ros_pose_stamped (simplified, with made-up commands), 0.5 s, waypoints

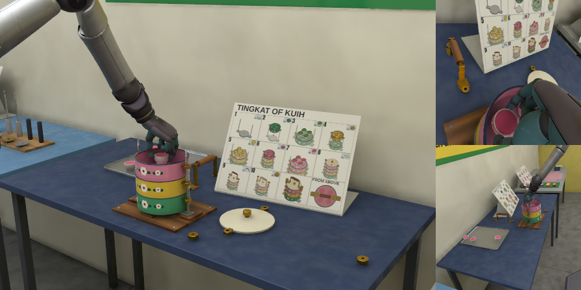R 604 -153 163, 7 24 -97, 64 -76 -14, 26, tips 15 19 124, 15 74 126, 6 45 63, -10 42 56, -22 42 50. Base. Camera -484 -1198 659, 76 58 -30, 61 -80 -1
pose: {position: {x: 0.6039, y: -0.1533, z: 0.1626}, orientation: {x: -0.934, y: -0.335, z: -0.076, w: 0.100}}
gripper: {position: 0.0262}
thumb: {thumb_x: 0.0148, thumb_y: 0.0185, thumb_z: 0.1244}
index: {index_x: 0.0147, index_y: 0.0745, index_z: 0.1257}
middle: {middle_x: 0.0061, middle_y: 0.0450, middle_z: 0.0630}
ring: {ring_x: -0.0099, ring_y: 0.0424, ring_z: 0.0560}
little: {little_x: -0.0217, little_y: 0.0422, little_z: 0.0505}
base: {forward: 0.0000, left: 0.0000, turn_left: 0.000}

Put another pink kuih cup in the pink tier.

pose: {position: {x: 0.6038, y: -0.1532, z: 0.2251}, orientation: {x: -0.934, y: -0.335, z: -0.076, w: 0.100}}
gripper: {position: 0.0330}
thumb: {thumb_x: 0.0148, thumb_y: 0.0141, thumb_z: 0.1244}
index: {index_x: 0.0147, index_y: 0.0792, index_z: 0.1258}
middle: {middle_x: 0.0061, middle_y: 0.0443, middle_z: 0.0733}
ring: {ring_x: -0.0099, ring_y: 0.0409, ring_z: 0.0627}
little: {little_x: -0.0217, little_y: 0.0405, little_z: 0.0554}
